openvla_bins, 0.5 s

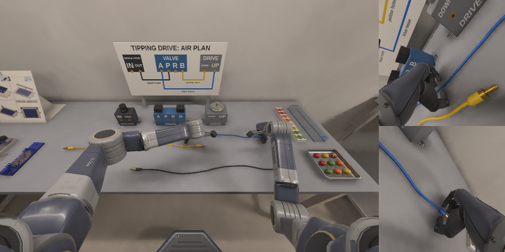R 401 65 756, 30 64 70, 0 -74 68, 14, tips 17 26 106, 17 67 108, 6 43 73, -10 40 64, -22 39 58. L -24 66 756, -29 65 70, 1 74 -68, 15, tips 17 -26 106, 17 -68 107, 6 -44 74, -10 -40 66, -22 -39 59. Base. Head 0 46. Camera 588, 0 -70 -72

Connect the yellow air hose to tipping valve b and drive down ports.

121 123 121 129 132 122 39 128 128 128 128 128 128 128 128 128 128 128 129 128 128 130 111 122 118 128 121 135 40 128 128 128 128 128 128 128 128 128 128 128 128 128 128 128 128 128 128 128 128
